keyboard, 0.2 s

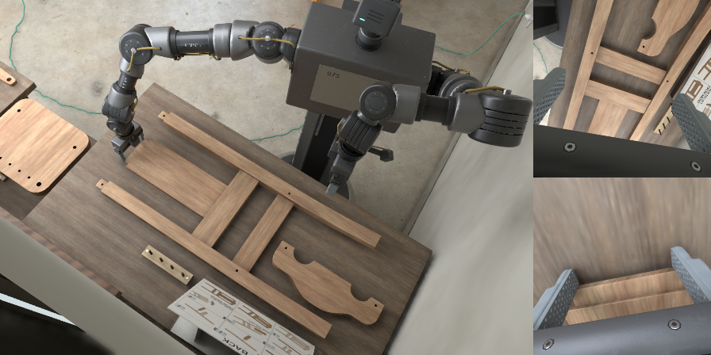R -396 1534 795, -1 100 0, 54 0 84, 96. L 265 1033 487, 0 100 -1, -41 -1 -91, 110. Base. Camera 1551, 7 91 41, 100 -7 0

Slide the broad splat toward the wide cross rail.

R> r14 w1 L> d4 f18 s10
